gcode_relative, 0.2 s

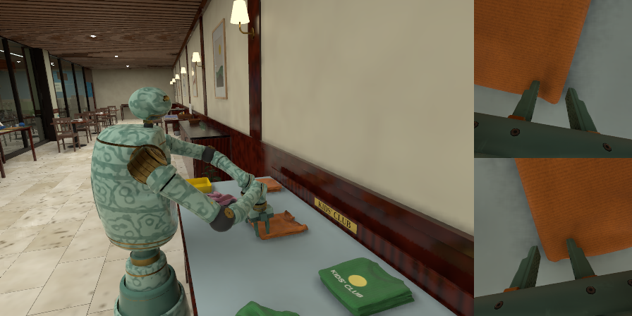R 524 -76 29, 10 0 -100, 99 3 10, 40. L 518 76 28, 10 1 -99, -99 -4 -10, 39. Base. Camera 125 -1171 659, 25 94 -23, 97 -26 -3

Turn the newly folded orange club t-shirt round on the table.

T1 G91 G1 X0.0 Y0.2 Z-1.6 A0.0 B-0.1 C0.3 S36.9
T2 G91 G1 X-0.1 Y0.0 Z-0.8
